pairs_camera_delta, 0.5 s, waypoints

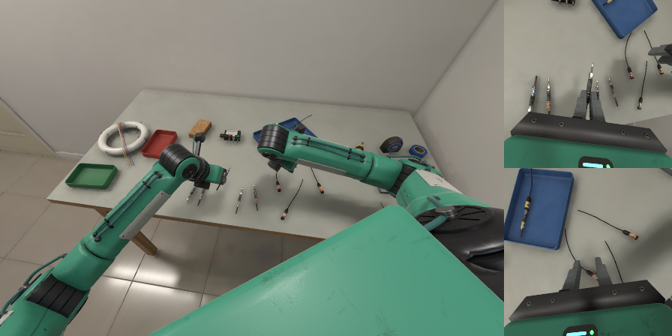R 118 -8 745, 31 30 91, 75 51 -42, 28. L -102 37 700, 35 24 91, 91 15 -39, 7. Camera 1464, 0 -64 -77

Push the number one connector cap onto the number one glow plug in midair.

R: position x=-7 y=+98 z=-68 rotation rx=-0.5 ry=-5.2 rz=-6.3 | L: position x=+63 y=-39 z=-35 rotation rx=-9.3 ry=+15.9 rz=-8.8 grip=-7
